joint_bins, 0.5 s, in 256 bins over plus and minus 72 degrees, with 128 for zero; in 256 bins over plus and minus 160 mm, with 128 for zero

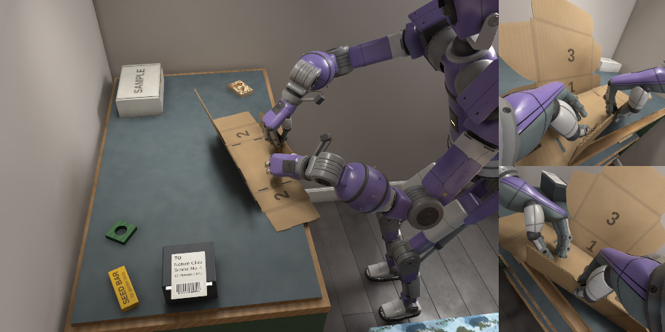R joints 85 25 -54 98 45 -84 37, 562 -34 929, -10 3 -99, 94 33 -9, 0, tips 16 38 124, 21 49 125, 3 49 123, -12 48 120. L joints 55 14 -8 97 55 -76 25, 567 52 933, -12 -73 -67, -99 17 0, 15, tips 14 -32 124, 21 -62 125, 4 -62 125, -12 -63 122. Torso joints 417. Base. Camera 772 963 1796, -9 -72 -69, -99 12 0

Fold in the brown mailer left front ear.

128 128 128 128 128 128 128 0 128 128 128 128 128 128 128 128 128 128 128 128 128 128 128 128 129 129 128 48 129 129 129 128 128 128 128 128 128 128 128 128 128 128 128 128
